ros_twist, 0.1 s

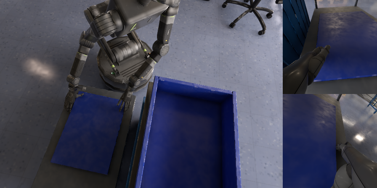R 146 -555 201, 11 12 -99, 46 -89 -6, 96, tips 16 -37 106, 17 129 108, 5 132 106, -13 131 104, -31 124 85. L 311 -259 222, -37 -39 -84, -84 53 12, 29, tips 56 -104 75, 27 -143 97, -17 -151 101, -27 -144 97, -40 -122 85. Camera 821 -521 1543, -31 30 -90, 56 82 8

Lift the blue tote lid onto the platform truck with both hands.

right_twist: {linear: {x: 0.000, y: 0.000, z: 0.000}, angular: {x: 0.00, y: 0.00, z: 0.00}}
right_gripper: {position: 0.096}
right_thumb: {thumb_x: -0.011, thumb_y: 0.000, thumb_z: 0.000}
right_index: {index_x: 0.000, index_y: 0.000, index_z: 0.000}
right_middle: {middle_x: 0.000, middle_y: 0.000, middle_z: 0.000}
right_ring: {ring_x: 0.000, ring_y: 0.000, ring_z: 0.000}
right_little: {little_x: 0.000, little_y: 0.000, little_z: 0.000}
left_twist: {linear: {x: 0.000, y: 0.000, z: 0.000}, angular: {x: 0.00, y: 0.00, z: 0.00}}
left_gripper: {position: 0.013}
left_thumb: {thumb_x: 0.000, thumb_y: 0.000, thumb_z: 0.000}
left_index: {index_x: 0.000, index_y: 0.000, index_z: 0.000}
left_middle: {middle_x: 0.000, middle_y: 0.000, middle_z: 0.000}
left_ring: {ring_x: 0.019, ring_y: -0.012, ring_z: -0.008}
left_little: {little_x: 0.000, little_y: 0.000, little_z: 0.000}
